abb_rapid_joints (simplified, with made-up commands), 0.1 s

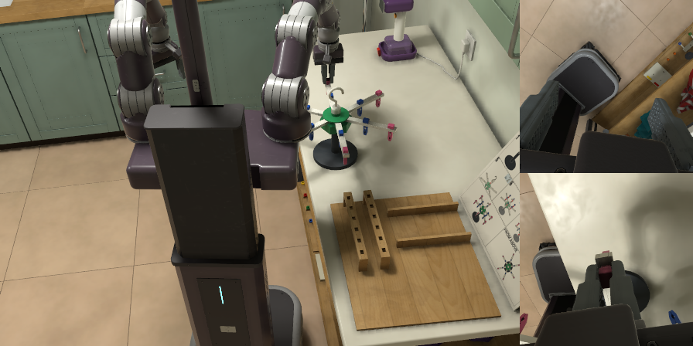R joints 13 48 21 70 0 41 -22, 532 -297 188, 0 1 -100, 14 -99 -1, 13. L joints 5 13 32 101 0 34 35, 413 219 273, 0 0 -100, 64 -77 0, 94. Torso joints 838. Base. Camera -1192 -293 1363, 73 11 -68, 8 -99 -7
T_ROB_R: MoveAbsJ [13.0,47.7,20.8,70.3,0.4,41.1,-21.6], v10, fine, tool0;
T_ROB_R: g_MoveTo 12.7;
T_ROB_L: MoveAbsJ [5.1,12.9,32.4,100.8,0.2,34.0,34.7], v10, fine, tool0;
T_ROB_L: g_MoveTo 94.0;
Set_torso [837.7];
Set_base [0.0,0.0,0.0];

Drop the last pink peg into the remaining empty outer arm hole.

T_ROB_R: MoveAbsJ [13.0,48.0,21.1,70.3,0.4,40.6,-21.5], v40, fine, tool0;
T_ROB_R: g_MoveTo 0.0;
